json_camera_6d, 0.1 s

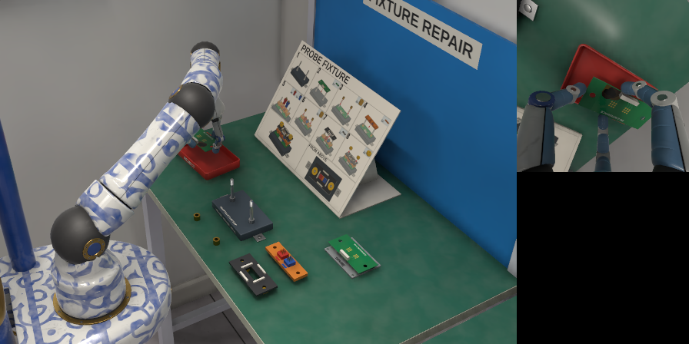R -134 -80 1896, -1 81 58, -59 -48 65, 60, tips 0 -36 147, 34 19 146, -33 20 146. Base. Camera 1131, 0 -80 -60
{"arm": {"position": [-0.134, -0.080, 1.896], "rotation": [-0.809, 0.335, -0.484, -0.588, -0.480, 0.651], "gripper": 0.060, "thumb": [0.000, -0.036, 0.147], "index": [0.034, 0.019, 0.146], "middle": [-0.033, 0.020, 0.146]}, "base": [0.000, 0.000, 0.000]}

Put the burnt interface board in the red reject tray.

{"arm": {"position": [-0.134, -0.073, 1.903], "rotation": [-0.807, 0.342, -0.481, -0.590, -0.481, 0.648], "gripper": 0.045, "thumb": [0.000, -0.033, 0.147], "index": [0.030, 0.018, 0.146], "middle": [-0.030, 0.019, 0.146]}, "base": [0.000, 0.000, 0.000]}
